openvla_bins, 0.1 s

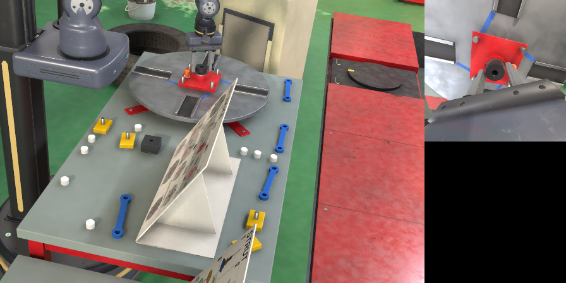R -36 -248 1982, -10 82 56, -94 10 -31, 48. Base. Camera 1011, 9 -83 -56

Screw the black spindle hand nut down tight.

128 128 128 128 128 128 124 128 128 128
